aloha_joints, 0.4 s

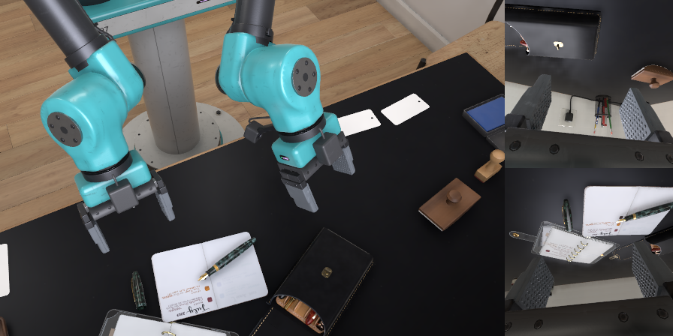R joints 0 45 98 -53 21 39, 756 -261 137, 40 4 -92, -7 100 1, 94. L joints -20 62 75 -62 43 82, 829 24 156, 45 19 -87, -35 94 3, 81. Camera 1158 -262 774, -53 26 -81, 44 90 0
[-0.351, 1.083, 1.312, -1.082, 0.757, 1.439, 0.86, -0.007, 0.782, 1.709, -0.918, 0.359, 0.689, 1.00]

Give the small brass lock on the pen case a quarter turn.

[-0.355, 1.067, 1.322, -1.042, 0.768, 1.404, 1.00, -0.007, 0.782, 1.709, -0.919, 0.359, 0.691, 1.00]
